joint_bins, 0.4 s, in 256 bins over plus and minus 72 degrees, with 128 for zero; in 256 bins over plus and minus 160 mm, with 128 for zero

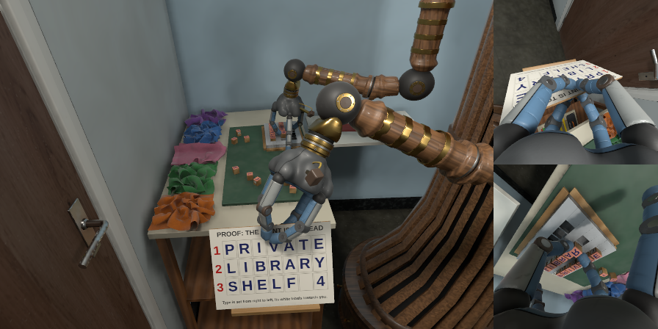R joints 57 -7 -40 106 -9 -90 -22, 531 -366 847, 15 -14 -98, 99 8 14, 19, tips 0 -19 179, 137 0 164, 0 19 179, -137 0 165. L joints -49 -11 49 125 -19 -88 -141, 588 402 1028, 48 43 -76, 58 49 65, 4, tips 0 12 176, 11 0 175, 0 -12 176, -11 -1 176. Torso joints 557. Base. Camera 575 835 1484, 9 -83 -55, -100 -6 -8

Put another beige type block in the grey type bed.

128 139 126 119 141 115 132 5 128 128 128 128 128 128 128 128 128 128 128 128 128 128 128 128 128 128 128 0 128 128 128 128 128 128 128 128 128 128 128 128 128 128 128 128
